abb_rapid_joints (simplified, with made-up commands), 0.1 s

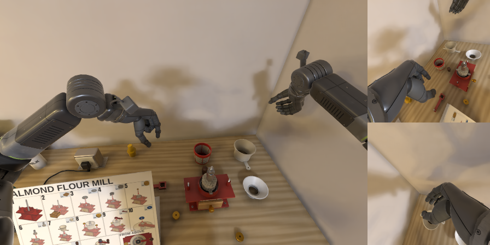R joints 86 28 -70 60 53 -78 119, 714 -227 348, 48 48 -74, 31 -87 -37, 26, tips 15 26 124, 21 67 125, 4 67 125, -13 68 122, -27 70 109. L joints 54 61 -32 130 76 -84 46, 389 199 349, -7 -25 -97, -97 26 0, 17, tips 15 -24 124, 15 -69 126, 6 -43 74, -10 -40 66, -21 -39 60. Torso joints 349. Base. Camera 80 22 692, 75 19 -63, 24 -97 0
T_ROB_R: MoveAbsJ [86.2,28.2,-69.6,60.5,52.8,-77.6,119.2], v10, fine, tool0;
T_ROB_R: g_MoveTo 25.8;
T_ROB_R: Set_thumb [15.0,26.2,124.5];
T_ROB_R: Set_index [20.6,66.9,125.3];
T_ROB_R: Set_middle [4.1,67.0,125.4];
T_ROB_R: Set_ring [-12.6,67.8,122.0];
T_ROB_R: Set_little [-27.4,69.8,109.0];
T_ROB_L: MoveAbsJ [53.9,61.4,-31.8,129.6,76.2,-83.6,46.5], v10, fine, tool0;
T_ROB_L: g_MoveTo 17.2;
T_ROB_L: Set_thumb [14.8,-24.1,124.3];
T_ROB_L: Set_index [14.9,-69.3,125.9];
T_ROB_L: Set_middle [6.4,-43.2,74.0];
T_ROB_L: Set_ring [-9.7,-40.3,66.1];
T_ROB_L: Set_little [-21.5,-39.1,59.6];
Set_torso [348.8];
Set_base [0.0,0.0,0.0];

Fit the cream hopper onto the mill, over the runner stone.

T_ROB_R: MoveAbsJ [83.1,28.5,-69.8,61.0,51.3,-75.1,120.4], v150, fine, tool0;
T_ROB_R: Set_thumb [15.1,27.0,124.0];
T_ROB_R: Set_index [20.6,66.8,125.3];
T_ROB_R: Set_middle [4.1,66.7,125.4];
T_ROB_R: Set_ring [-12.7,67.7,122.0];
T_ROB_R: Set_little [-27.3,70.5,109.0];
T_ROB_L: MoveAbsJ [53.9,61.3,-31.9,129.5,76.1,-83.7,46.5], v10, fine, tool0;
T_ROB_L: g_MoveTo 17.0;
T_ROB_L: Set_thumb [14.6,-24.1,124.3];
T_ROB_L: Set_index [14.7,-68.9,125.8];
T_ROB_L: Set_middle [6.3,-43.3,73.6];
T_ROB_L: Set_ring [-9.8,-40.5,65.5];
T_ROB_L: Set_little [-21.3,-39.2,59.6];
